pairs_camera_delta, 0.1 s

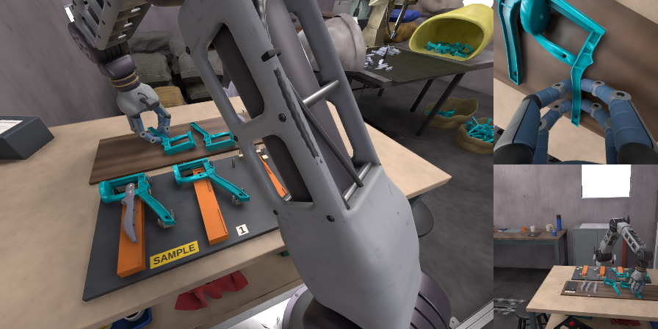R -263 -92 592, 15 66 74, -63 64 -45, 9, tips 18 -11 146, 18 14 146, -18 13 146, -18 -12 146. Base. Head -22 42. Camera 359, 0 -74 -68

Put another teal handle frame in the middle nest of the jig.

position x=+1 y=-16 z=-14 grip=-9 thumb thumb_x=+0 thumb_y=+13 thumb_z=-6 index index_x=+0 index_y=-19 index_z=-8 middle middle_x=+0 middle_y=-20 middle_z=-9 ring ring_x=+0 ring_y=+19 ring_z=-9 | base forward=+0 left=+0 turn_left=+0.0
